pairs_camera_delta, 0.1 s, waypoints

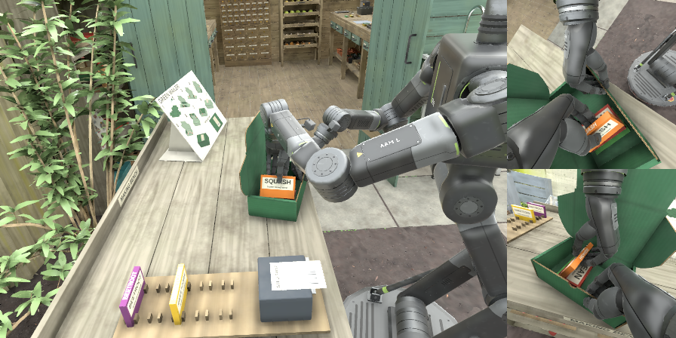R 166 28 1110, -1 100 10, -99 -2 11, 0, tips 16 39 124, 21 52 125, 4 50 125, -12 47 121, -28 49 109. L 87 30 1061, -9 99 7, -28 4 -96, 12, tips 15 -30 125, 21 -58 126, 4 -57 126, -13 -55 122, -27 -55 109. Base. Camera 1519, -5 -86 -51

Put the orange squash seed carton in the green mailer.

R: position x=+3 y=+7 z=+4 rotation rx=+0.4 ry=+0.4 rz=-0.6 thumb thumb_x=+2 thumb_y=+36 thumb_z=-20 index index_x=-3 index_y=-24 index_z=-13 middle middle_x=+0 middle_y=-7 middle_z=-4 ring ring_x=+1 ring_y=-3 ring_z=-2 little little_x=+0 little_y=+0 little_z=+0 | L: position x=+1 y=+0 z=+3 rotation rx=+0.0 ry=+0.1 rz=+0.0 grip=+3 thumb thumb_x=+0 thumb_y=+1 thumb_z=+0 index index_x=+0 index_y=-3 index_z=+0 middle middle_x=+0 middle_y=-3 middle_z=+0 ring ring_x=+0 ring_y=-3 ring_z=+0 little little_x=+0 little_y=-4 little_z=+0 | base forward=+0 left=+0 turn_left=+0.0
